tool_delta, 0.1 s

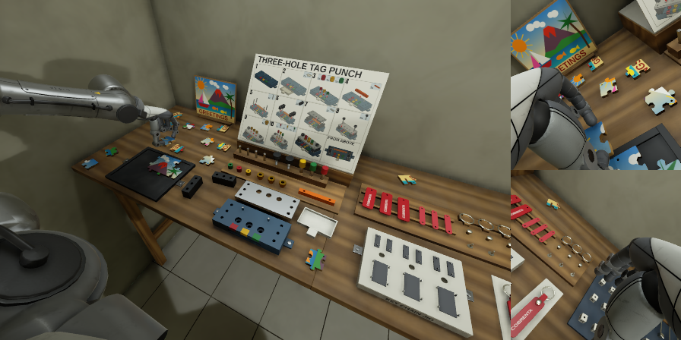R 576 336 94, 0 100 0, 34 0 94, 104, tips 9 -10 133, 25 112 135, 7 113 135, -11 113 131. L -296 446 648, 6 100 -2, -45 1 -89, 21, tips 15 -24 123, 18 -74 124, 7 -49 68, -11 -47 61. Base. Head 28 42. Camera 1385, 0 67 74, 100 0 0

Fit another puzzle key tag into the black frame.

R500500500500500500500 L450507503500500495485t501490497i502510496m500500500r500500500 B500500500
